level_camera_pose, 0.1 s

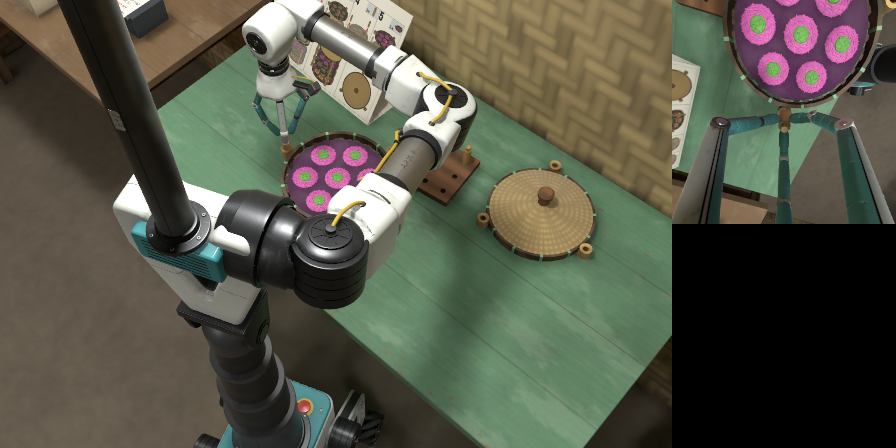R -171 1268 1045, 0 100 0, -79 0 -61, 18, tips 0 -14 199, 13 8 199, -14 8 199. Base. Camera 1494, -4 84 54, 100 5 0
R457817511500600500421500439018t500500500i500500500m500500500 B500500500

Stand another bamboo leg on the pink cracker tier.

R457812511500600500421500439027t500494500i504502500m496503500
